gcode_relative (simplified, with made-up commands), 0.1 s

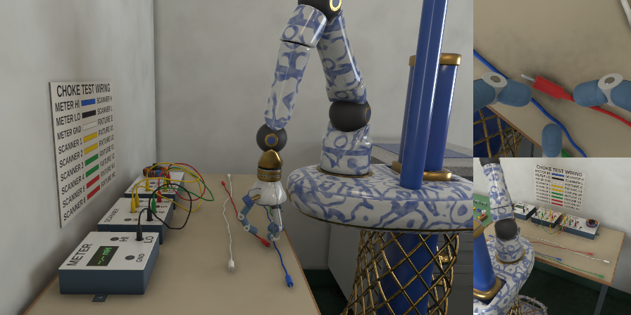R 303 160 827, 1 -2 -100, 38 -92 2, 38, tips 0 -27 133, 24 14 133, -23 13 133. Base. Camera 413 1010 1210, -3 -98 -21, -100 3 3

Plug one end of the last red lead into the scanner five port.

G91 G1 X0.6 Y0.7 Z-2.0 A-0.1 B0.0 C-0.6 S37.4
